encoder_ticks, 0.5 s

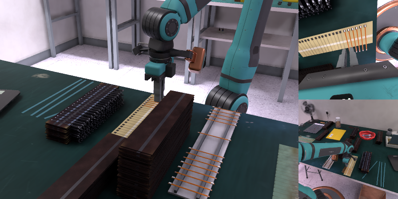R joints 28 -18 134 0 64 -115, 388 -175 46, 0 0 -100, -100 6 0, 10. Camera 1165 100 470, -82 -33 -47, -37 93 1
2369,1839,3575,2051,2777,738,10

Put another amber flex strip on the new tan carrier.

2251,1810,3485,2051,2896,857,10
